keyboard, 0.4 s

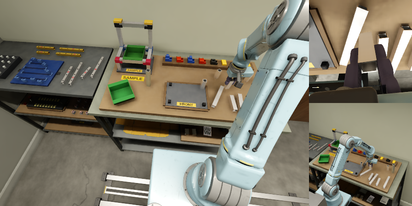R 374 542 478, 0 100 0, 100 0 2, 19. Base. Camera 658, 0 84 55, 100 0 0

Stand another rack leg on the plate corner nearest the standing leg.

> a76 r7 s51 e5 x8
